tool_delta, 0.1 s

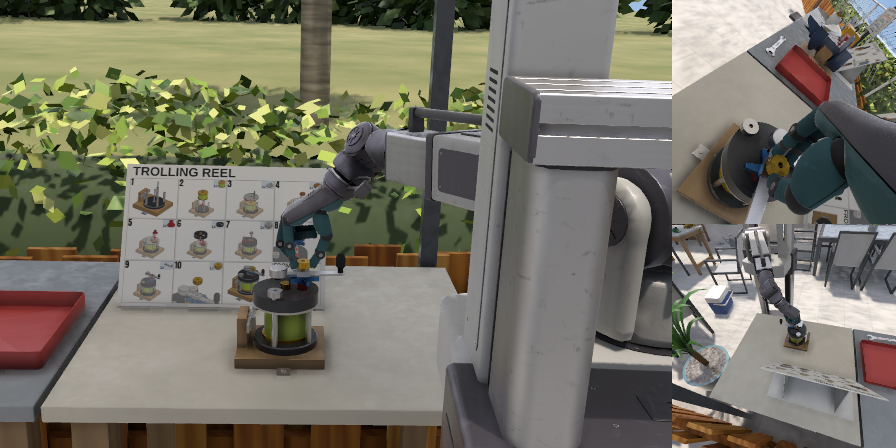R -44 446 1255, 0 100 1, -100 0 -2, 16, tips 14 31 121, 24 63 123, 6 62 121, -8 31 76, -18 32 68. Base. Camera 621, 1 29 96, 100 -3 0

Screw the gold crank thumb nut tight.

R501502499500499554484t505531485i498485495m500488495r500499496l502500496 B500500500
